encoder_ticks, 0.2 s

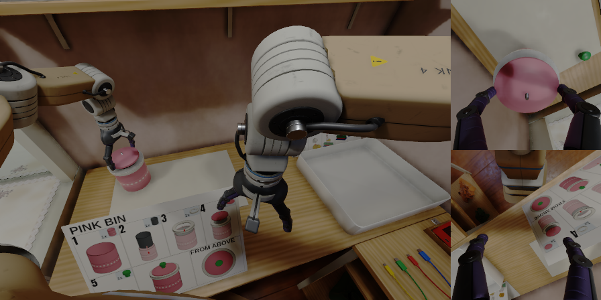R joints 111 -15 -91 90 -84 20 106, 282 32 304, 0 0 -100, 0 100 0, 126, tips 0 -74 146, 0 74 147. L joints 98 48 -126 53 -69 17 102, 425 564 170, -1 9 -100, -100 -9 0, 104, tips 0 62 146, 0 -58 147. Torso joints 587. Base. Camera 95 30 679, 67 23 -70, 32 -95 0
3313,1875,1017,3074,1096,2275,3258,126,0,-74,146,0,74,147,3163,2597,611,2650,1262,2239,3210,104,0,62,146,0,-58,147,587,0,0,2048

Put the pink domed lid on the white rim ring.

3313,1875,1017,3074,1096,2275,3258,126,0,-74,146,0,74,147,3159,2596,611,2647,1265,2240,3210,89,0,47,147,0,-35,148,587,0,0,2048
